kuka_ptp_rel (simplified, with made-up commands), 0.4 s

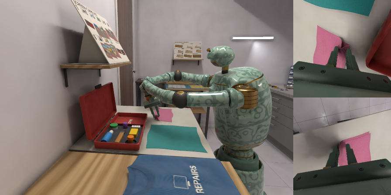R joints 116 33 -105 73 154 -122 -9, 576 -235 31, -35 -1 -94, -94 1 35, 22. L joints 101 -2 -74 50 145 -141 18, 576 -1 33, -33 0 -94, 94 -1 -33, 22. Torso joints 156. Base. Camera 550 1071 427, 8 -97 -24, -100 -9 1

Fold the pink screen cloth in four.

R: PTP_REL {A1 1.29, A2 -1.15, A3 -0.27, A4 -2.42, A5 2.24, A6 -2.24, A7 -0.07}
L: PTP_REL {A1 2.20, A2 -1.38, A3 -0.50, A4 -3.68, A5 2.39, A6 -1.79, A7 -0.21}
